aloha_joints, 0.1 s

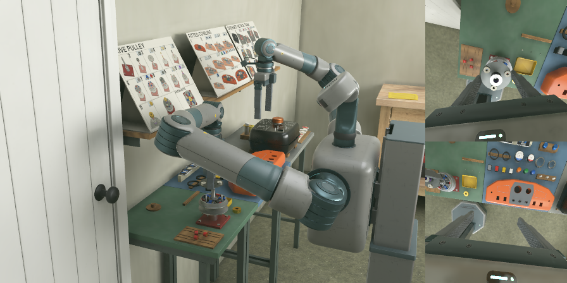R joints 149 63 -113 108 -56 111 -133, 432 -404 1154, 0 0 -100, 0 -100 0, 128. L joints 110 8 -94 99 -70 86 -71, 513 -69 968, 0 0 -100, 34 -94 0, 87. Torso joints 580. Camera -115 1371 1632, 38 -87 -31, -92 -40 0
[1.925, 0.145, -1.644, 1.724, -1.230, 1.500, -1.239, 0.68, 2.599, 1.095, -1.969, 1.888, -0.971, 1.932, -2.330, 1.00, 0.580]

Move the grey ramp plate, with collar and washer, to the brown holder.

[1.908, 0.230, -1.656, 1.751, -1.251, 1.508, -1.295, 0.60, 2.599, 1.094, -1.969, 1.888, -0.971, 1.931, -2.329, 1.00, 0.580]
